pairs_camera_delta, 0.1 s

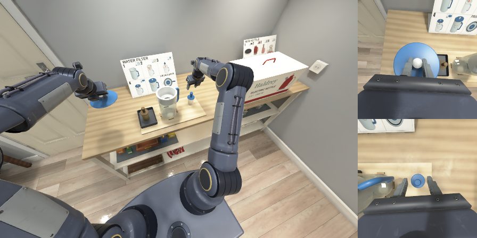R 92 -233 861, -16 30 94, 91 -33 26, 52. L -393 -120 608, -18 5 98, 95 -24 19, 25. Camera 715, 0 -61 -79

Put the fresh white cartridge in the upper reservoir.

R: position x=+0 y=+6 z=+7 | L: position x=+0 y=+0 z=+0 grip=-25
